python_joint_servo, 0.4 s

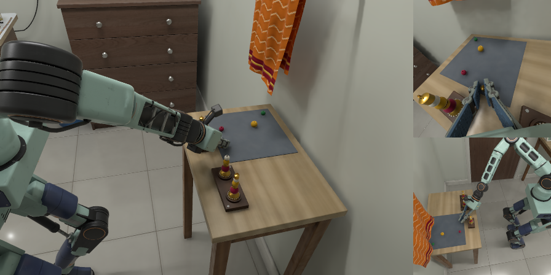R joints 44 62 53 115 14 -9 98, 612 133 28, 54 51 -67, 70 -71 2, 12. Torso joints 301. Base. Camera 441 -561 653, 13 75 -65, 99 -13 5
arm.servo_j([0.766, 1.081, 0.925, 2.009, 0.251, -0.152, 1.716])
arm.gripper.move(0.012)
torso.move(0.301)
base.move(0.000, 0.000, 0.000)

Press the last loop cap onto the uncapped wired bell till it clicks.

arm.servo_j([0.772, 1.072, 0.928, 2.015, 0.254, -0.149, 1.717])
arm.gripper.move(0.007)
